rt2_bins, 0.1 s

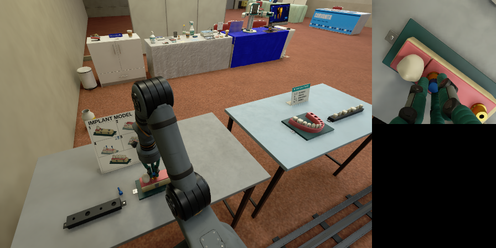R 506 -4 94, -1 0 -100, 94 -34 -1, 16. Base. Camera 12 123 813, 65 -41 -64, -53 -85 0

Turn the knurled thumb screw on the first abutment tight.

0 128 128 128 128 128 128 239 128 128 128
